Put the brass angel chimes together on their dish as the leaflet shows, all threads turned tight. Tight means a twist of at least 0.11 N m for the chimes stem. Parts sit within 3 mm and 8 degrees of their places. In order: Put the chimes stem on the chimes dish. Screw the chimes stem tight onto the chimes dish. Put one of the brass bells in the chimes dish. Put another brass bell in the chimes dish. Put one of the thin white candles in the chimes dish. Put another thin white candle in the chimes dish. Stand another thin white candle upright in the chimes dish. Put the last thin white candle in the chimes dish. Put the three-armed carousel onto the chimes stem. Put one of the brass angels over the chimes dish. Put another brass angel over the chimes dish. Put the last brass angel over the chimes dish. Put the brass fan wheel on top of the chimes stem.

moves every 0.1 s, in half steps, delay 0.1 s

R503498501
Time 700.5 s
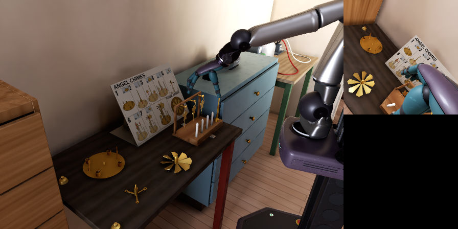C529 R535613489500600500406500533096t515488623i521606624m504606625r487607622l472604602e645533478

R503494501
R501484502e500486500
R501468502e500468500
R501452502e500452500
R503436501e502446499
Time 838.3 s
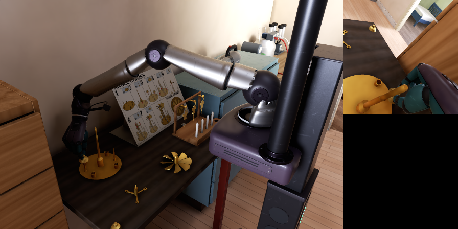C529 R419667459501600499487500401001t515535624i516556625m507546562r490543556l478542551e493572475

R503512500
R503510500
hold
R503498500
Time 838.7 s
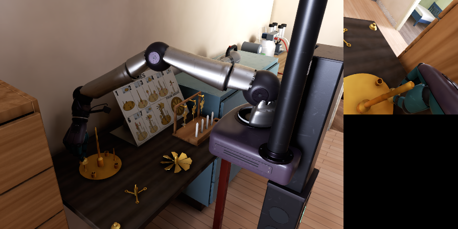C529 R419669459501600499487500401001t515535624i516556625m507546562r490543556l478542551e493573475

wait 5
Rt502510497i502491497
R503496500t501504499i501496499
Rt500499500i500501500
R504490499t500497500i499503500
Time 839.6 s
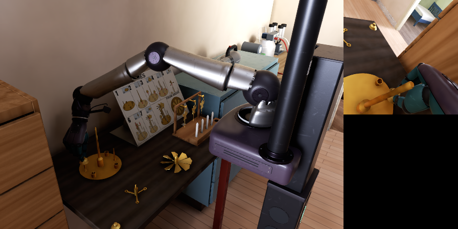C529 R419669459501600500487500401002t515534625i516557626m507546562r490543556l478542551e493573475

R504474499t500495500i499504500
R505458490t500486499i499515499m500499504r500499504l500499503
R509454461500504500500t500485500i499518500m500500505
R513458426500508500500i500514500m500499504r500498507l501498506
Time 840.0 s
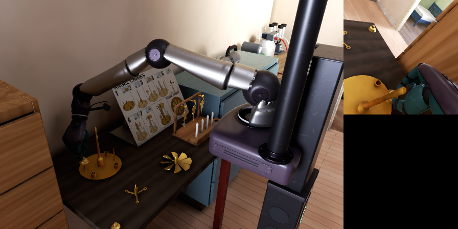C529 R419665458501600500487500401020t515522624i515570625m507545565r490542559l478541553e494569474

R523466385500510500500t500495500i500506500m500499508r500500504l500499504
R534472362501512502500r500501503l500500503
R554478351500514503500r500500502l500500502
R573482352498516501500m499500502
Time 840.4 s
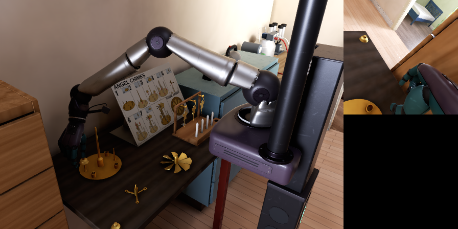C529 R423660438501600500481500402028t515517624i515576625m507544573r490542563l478540557e496556468

R595488360498516501500e532414457
R610492371500516500500m500500501r500499501l501500501
R620496376500516500500r500499501
R624500380500516500500r500500502
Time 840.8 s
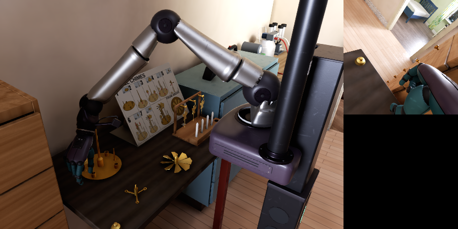C529 R436659419500600499473499404028t515517624i515576625m506544574r490541565l479540559e500546463

R624508380500516500500r500500501l500499501
R618522385500516500500
R598548408500512500500
R572572433500508500500
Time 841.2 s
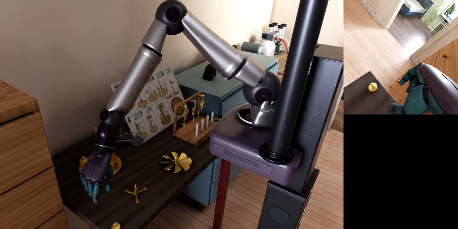C529 R454661400500600499465499406028t515517624i515576625m506544574r490541566l479539560e503539460

R544578462
R523568480
R511544491
hold
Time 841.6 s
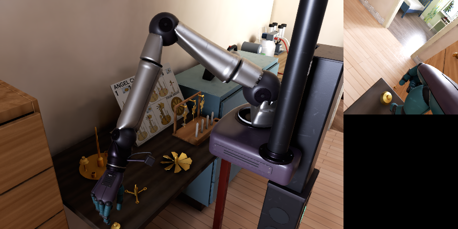C529 R461673394500600500462500407028t515517624i515576625m506544574r490541566l479539560e498548463

hold
hold
hold
R501508502t500505500i500495500
R500518503
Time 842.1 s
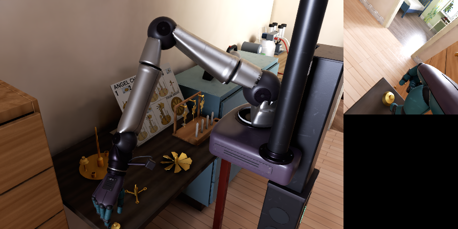C529 R461674393500600499462500407028t515517624i515576625m506544574r490541566l479539560e497551464

R500530503i500495500
R500536503t500504500i500495500
R501534502i500495500
R501528502t500504500i500495500
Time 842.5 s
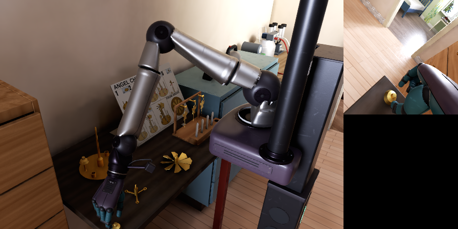C529 R461679394500600499462500407019t515523624i515570625m506544574r490541566l479539560e495557465

Rt500504500i500495500
R503508500t500504500i500495500
Rt500504500i500495500
Rt500504500i500495500
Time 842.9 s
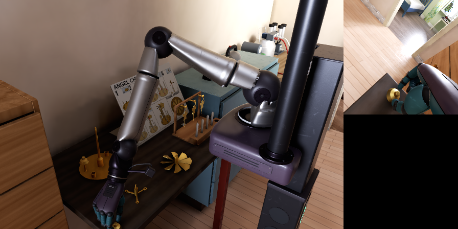C529 R461682394500600499462500407011t515527624i515564626m507544574r490541566l479539560e494559466

Rt500504500i501495500
Rt500504500i501495500
Rt500504500i501495500
Rt499504500i500495500
